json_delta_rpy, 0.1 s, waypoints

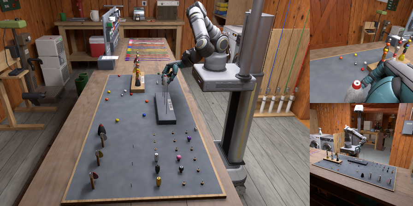R 405 374 160, 46 32 -83, 57 -82 0, 13, tips 12 21 104, 13 57 105, 5 37 57. Base. Camera 519 1308 535, -6 -88 -46, -100 7 0

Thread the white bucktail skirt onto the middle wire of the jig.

{"arm": {"position": {"x": 0.2, "y": -0.1, "z": -75.0}, "grip": 0.00, "thumb": {"thumb_x": 0.0, "thumb_y": 4.1, "thumb_z": -0.9}, "index": {"index_x": 0.1, "index_y": -4.3, "index_z": -0.8}, "middle": {"middle_x": 0.0, "middle_y": 0.0, "middle_z": -0.1}}, "base": {"forward": 0.2, "left": -0.4, "turn_left": 0.0}}
